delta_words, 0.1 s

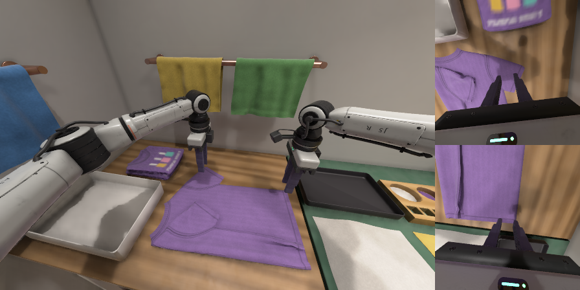R 243 404 337, 0 100 0, 19 0 98, 32. L -59 405 436, 0 100 0, 19 0 98, 34. Base. Head 10 35. Camera 1257, 0 57 82, 100 0 0

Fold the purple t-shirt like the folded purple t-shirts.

R down 1 away 1 L down 1 away 2 tipaway 0 B500500500 E501500
